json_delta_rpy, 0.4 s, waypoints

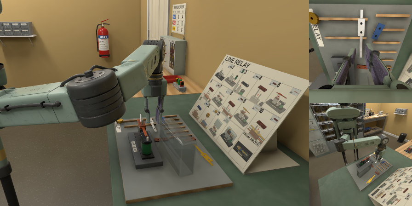R 655 244 910, 1 0 -100, 96 29 1, 26. Base. Camera 696 -510 1266, -5 93 -37, 100 5 1

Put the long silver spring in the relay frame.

{"arm": {"position": {"x": 2.0, "y": -0.2, "z": -13.6}, "grip": 0.15}}
